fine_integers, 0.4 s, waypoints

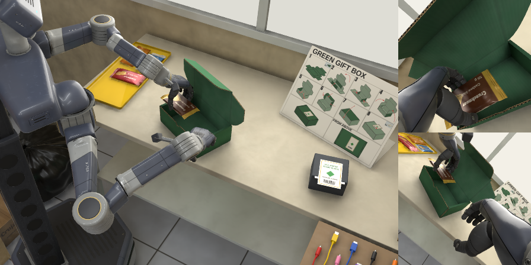R 397 -385 166, 17 12 -98, 80 56 21, 47, tips 15 16 124, 21 78 125, 4 78 125, -13 78 121, -28 80 109. L 513 -122 132, -1 0 -100, -100 -6 1, 67, tips 15 -4 124, 21 -86 125, 4 -87 125, -12 -87 122, -28 -82 109. Base. Camera -214 -1194 1263, 43 56 -71, 80 -59 2
39740,-38482,16573,14046,26907,2821,4673,1524,1624,12412,2093,7797,12518,381,7796,12543,-1268,7828,12127,-2763,8047,10919,51297,-12170,13176,22857,-21496,-76,6728,1469,-409,12445,2080,-8603,12523,359,-8670,12515,-1243,-8724,12164,-2769,-8235,10901,0,0,0

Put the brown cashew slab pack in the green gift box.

39743,-38487,16598,14045,26902,2822,4632,1526,1687,12422,2061,7791,12516,467,7754,12535,-1241,7869,12116,-2784,7975,10902,54211,-17699,9143,22272,-22196,-22,5245,1456,-2042,12433,2072,-7652,12503,365,-8161,12476,-1236,-8575,12160,-2765,-8227,10901,-4,6,2
